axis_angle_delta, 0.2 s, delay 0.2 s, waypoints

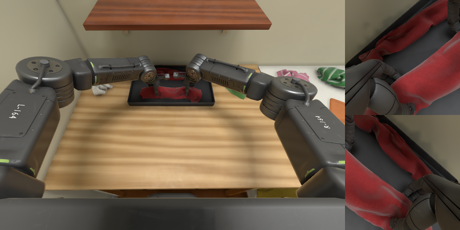R 623 -67 882, -23 8 -97, 97 0 -23, 27, tips 12 20 104, 18 60 105, 3 59 105, -11 60 103, -23 62 92. L 620 75 878, -22 -8 -97, -97 0 22, 28, tips 12 -19 104, 18 -60 105, 3 -60 105, -10 -60 102, -23 -62 92. Base. Head 0 57. Camera 125 0 1437, 54 0 -84, 0 -100 0

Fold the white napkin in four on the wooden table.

right position: 0.9 0.1 0.1; rotation: 0.00 -1.00 0.01 6.2; gripper: 4.0; thumb: 0.0 -0.5 0.0; index: 0.0 0.6 0.0; middle: 0.0 0.7 0.0; ring: 0.0 0.6 0.0; little: 0.0 0.6 0.0
left position: 1.0 0.0 0.2; rotation: 0.00 -1.00 0.00 5.6; gripper: 4.0; thumb: 0.0 0.5 0.0; index: 0.0 -0.6 0.0; middle: 0.0 -0.7 0.0; ring: 0.0 -0.6 0.0; little: 0.0 -0.6 0.0
base: 0.1 0.0 0.0
